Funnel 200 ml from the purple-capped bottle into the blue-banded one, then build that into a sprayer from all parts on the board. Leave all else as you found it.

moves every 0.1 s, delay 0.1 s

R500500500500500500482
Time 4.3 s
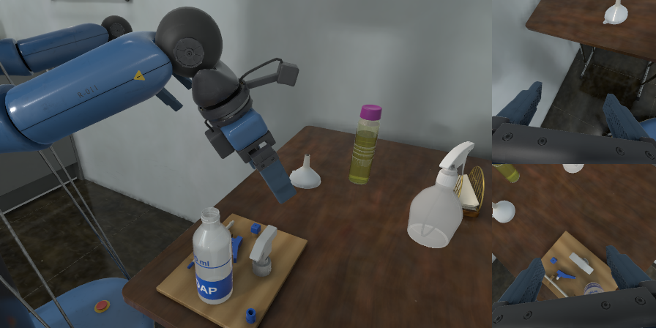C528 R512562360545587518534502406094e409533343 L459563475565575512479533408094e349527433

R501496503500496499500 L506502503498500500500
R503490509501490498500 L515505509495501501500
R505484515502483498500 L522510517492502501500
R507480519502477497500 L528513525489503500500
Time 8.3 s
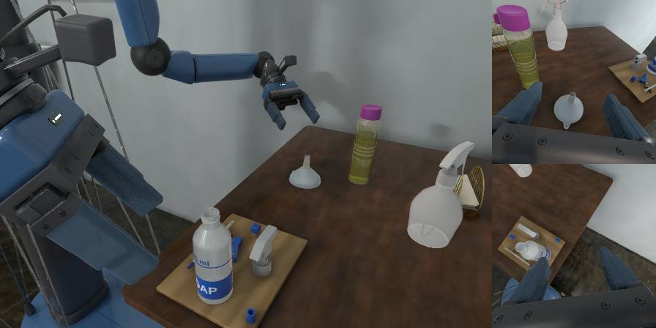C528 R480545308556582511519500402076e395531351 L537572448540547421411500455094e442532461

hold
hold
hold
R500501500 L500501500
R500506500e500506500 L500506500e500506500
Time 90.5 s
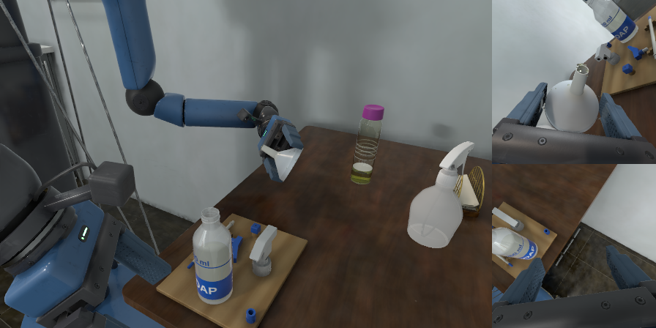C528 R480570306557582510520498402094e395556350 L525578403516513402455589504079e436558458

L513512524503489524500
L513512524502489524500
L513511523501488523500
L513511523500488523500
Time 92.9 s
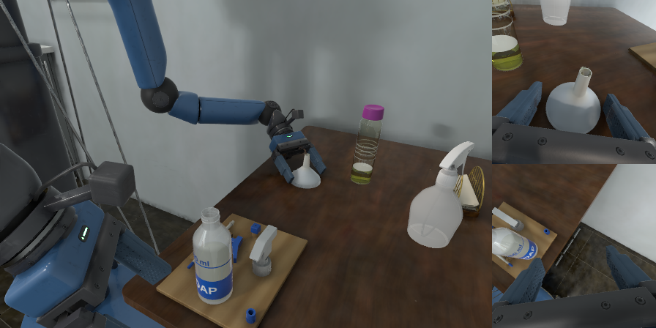C528 R480570306557582510520498402094e395556350 L543605436541547421411500454094e445557461

R500492500e501492499 L500492500e500492500
R500484500e501483499 L499484500e500484500
R499478500e501479499 L500478500e500479500
R499474500e502479498 L500474500e499480500
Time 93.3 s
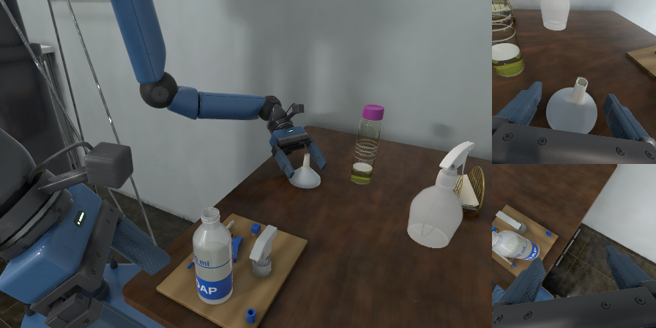C528 R481565306557582510520498402094e395552350 L543600436540547421411500454094e445554461

R500476500e502480498 L500476500e500480500
R500480500e501480499 L499479500e500480500
R500481500e500480500 L500480500e500480500
R500480500e500480500 L500481500e501480500
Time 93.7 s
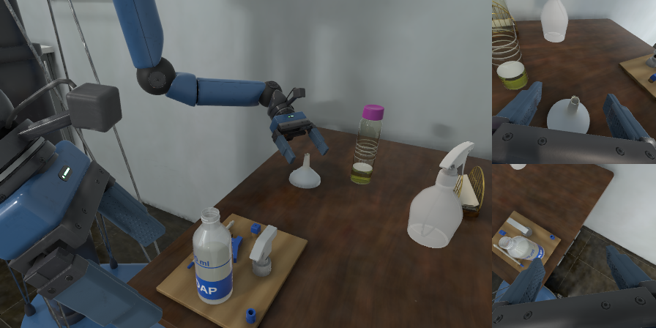C528 R480554306557582510520498402094e395543350 L543589436540547421411500454094e444545461

R500481500e500480500 L500481500e501480500
R500481501e500480500 L500481500e501480500
R499485501e499481501 L500485500e502480500
R500492500e498487501 L500492500e502486501
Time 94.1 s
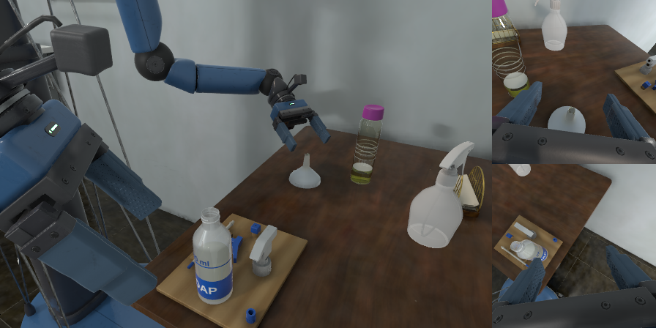C528 R480546306557582510520498402094e395534350 L543581436541547421411500454094e444535461

hold
R500500500
hold
hold
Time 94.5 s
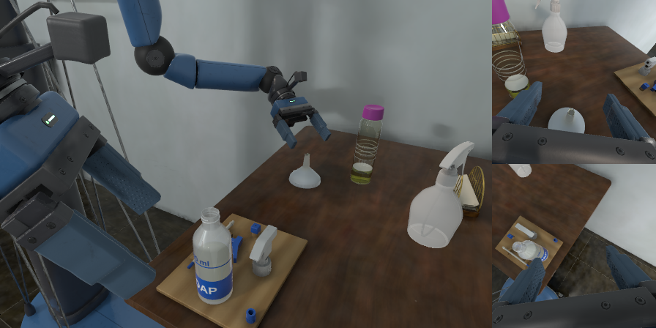C528 R480545306557582510520498402094e395531350 L543580436541547421411500454094e445532461

R498510501501500501460 L495500489505504500460
R497520502501501501460 L489501476510508500460
R496523502501501500460 L485502465513511500460
R496521502501501500500 L481503458516513500500
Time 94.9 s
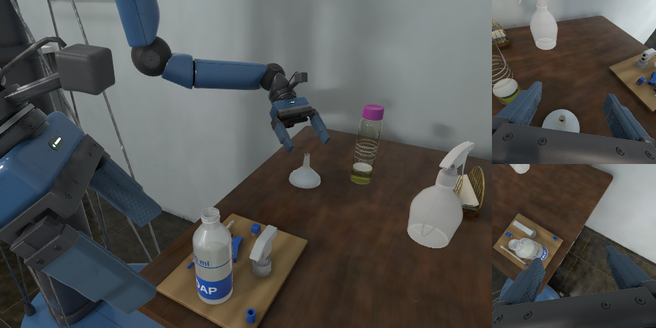C528 R480551307556582510519500402088e393531352 L540580429534555424408505462094e443532460

R498512501500501500460 L480503455518514500500
R499503500500500500460 L480503455518514500500
R500500500 L481503456517514500464
L481503456517515500500
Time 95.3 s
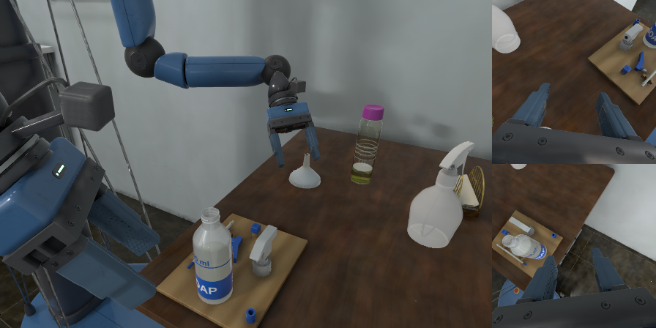C528 R479555307556582511518500402054e391532354 L531582409519574436402512485064e440532457

L481503456517515500500
L482502456517514500500
L481502456518514500500
L481501457518515500500
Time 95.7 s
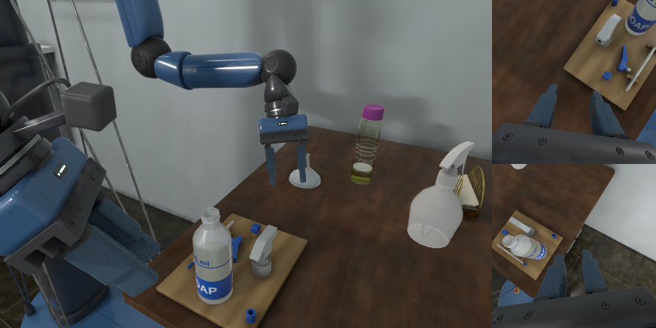C528 R479555307556582511518500402026e391532354 L522583389507589456402514511049e445532452

L482501457517515500500
L482501457517514500500
L482501458518514500500
L483500459517514500500
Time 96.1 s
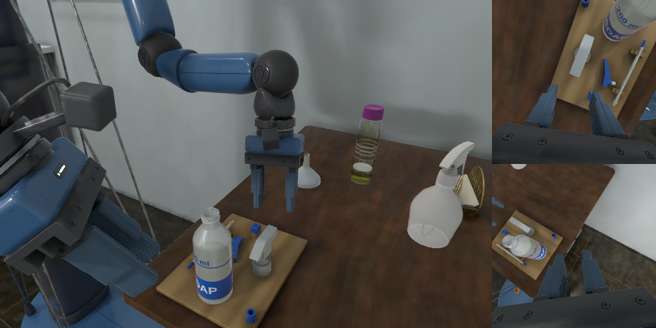C528 R479555307556582511518500402026e391532354 L514584370501598481407508536049e455528439

L487499466514511500500
L490499477510508500500
L495500489
L499500497
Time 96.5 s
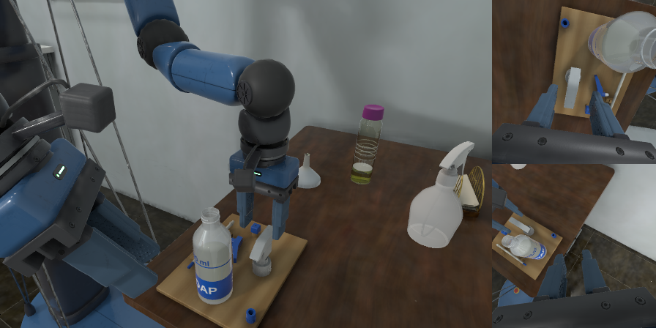C528 R479555307556582511518500402026e391532354 L508584357500600501414500550049e461521422

L500499500
L500499501500500500500
hold
L500501499
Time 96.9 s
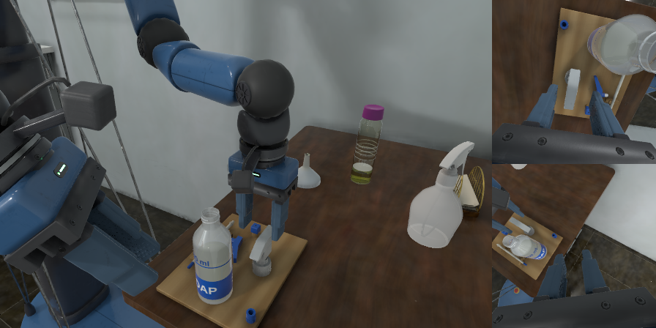C528 R479555307556582511518500402026e391532354 L508584357500600501414500550049e461520421

L500506499
L501513500
L501521501
L501526501
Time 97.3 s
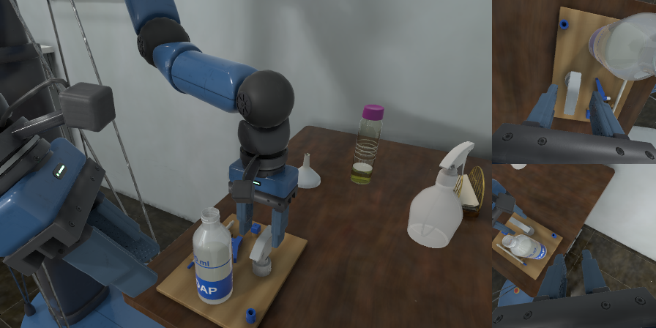C528 R479555307556582511518500402026e391532354 L509589356500600501414500550049e462520420

L501524500499501500500
L501519500
L501513500
L500507500
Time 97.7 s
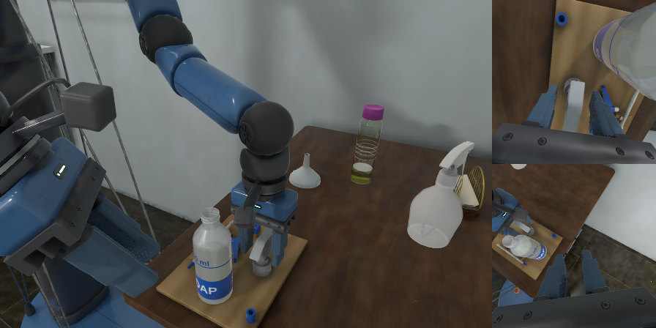C528 R479555307556582511518500402026e391532354 L509599357500600500414500551049e463519419

L500503500
hold
hold
L500500500500500500460
